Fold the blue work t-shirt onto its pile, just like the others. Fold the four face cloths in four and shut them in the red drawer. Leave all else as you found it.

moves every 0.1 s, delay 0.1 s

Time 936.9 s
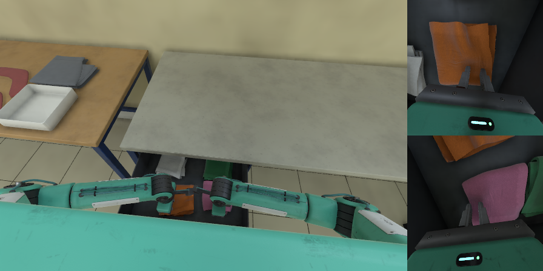C554 R515704298500600501514499599015e603636271 L464705301500600500487500401024e378626281 E506554

hold
R501492500499499500500 L500492499500499500503
R501484500499499500503 L500483500500499500504
R501479500 L500478500500498500500
R500480500500500500503 L500479500500498500506
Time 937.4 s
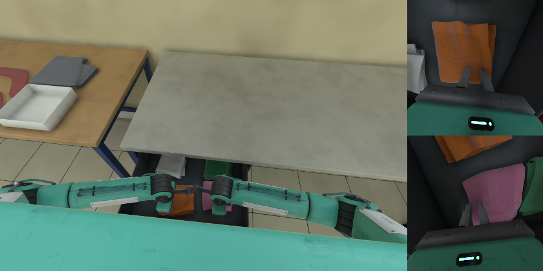C554 R515700299500600500513500599018e604635272 L464701302500600500488500401024e376624281 E506554

R500481500 L500482500500498500500
R500483500 L500485501500496500500
R501484500 L500488501499491500500
R501485500501500500500 L500490501498485499504
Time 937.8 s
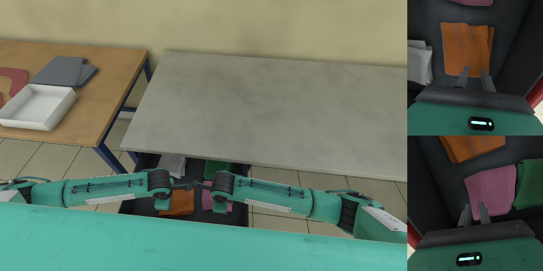C554 R515693299500600500513500599020e605633274 L464694302500600500494500400030e375623281 E506554

R502487500502500499500 L500491501498481499500
R501487500502500500503 L499492501498480499500
R501487500502500500500 L499492501498481498500
R502487501502500500500 L499492502499481498504
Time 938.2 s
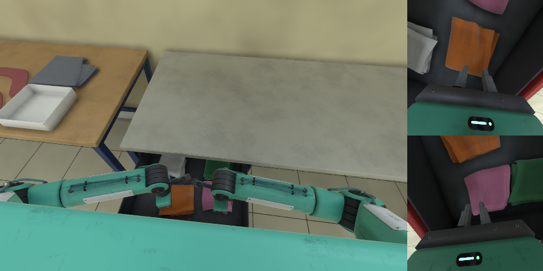C554 R516688299500600502513498599022e606632275 L464691302502600498517497401034e374623279 E506554

R502487501503500500500 L499492502499481499500
R503487501 L498493501498481499500
R503488500502500499500 L498493502498481499500
R503489501502500499503 L498493502498481498504
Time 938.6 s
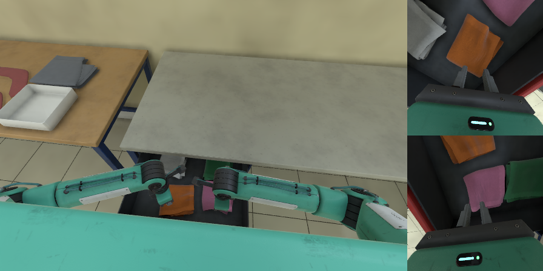C554 R517682300500600505513495599023e607631276 L463688304506600496546494411038e373624276 E506554

R503489500503500500500 L498494502498481498500
R504489501 L497494503498481499500
R504490500502500500500 L498495503498481499500
R504491501502500500500 L498495503498481499504
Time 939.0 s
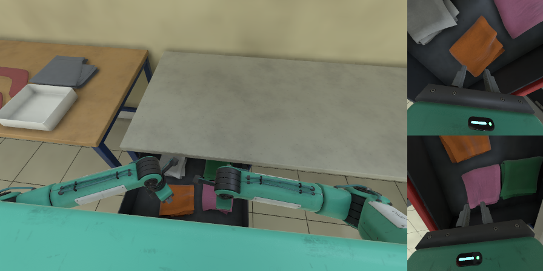C554 R518678300501600509513491599026e608630277 L462685305509599495569490428042e371624273 E506554

R504491501502500500500 L497496503498481499500
R504491501502500499503 L497496503499481499500
R505492501503500499500 L497496503499481498500
R505493501 L497496503498481498504e496498494
